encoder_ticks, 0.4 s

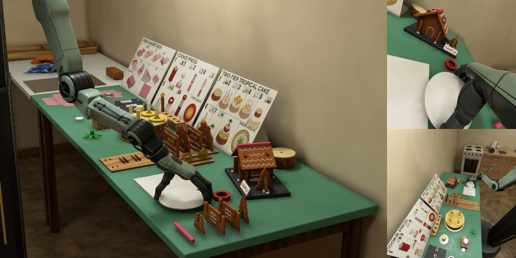R joints 58 18 64 28 -53 -49, 467 -439 14, 1 -1 -100, 94 -34 1, 115, tips 20 -28 139, 27 141 139, 5 142 140, -16 136 140. Torso joints 791. Base. Camera 54 -2196 855, 23 92 -32, 97 -25 0
2704,2247,2776,2365,1442,1491,115,20,-28,139,27,141,139,5,142,140,-16,136,140,791,0,0,2048

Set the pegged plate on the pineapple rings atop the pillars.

2687,2211,2927,2323,1345,1569,115,17,-25,140,27,134,142,5,137,142,-15,133,141,791,0,0,2048
